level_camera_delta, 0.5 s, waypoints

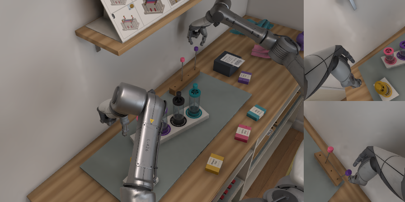R 180 856 1313, 0 100 0, -94 0 34, 21, tips 14 25 134, 17 77 135, 7 47 80, -11 44 71. L -161 739 656, 0 100 0, 71 0 -70, 41, tips 12 -12 134, 16 -90 136, 7 -47 80, -11 -43 71. Base. Camera 1084, -4 69 72, 100 6 0

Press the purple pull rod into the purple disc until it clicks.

R499503500501500500501t500500499i500501501m500500500r500500500 L500500500500500500501t500500500i499500500m499500499r500500500 B500500500
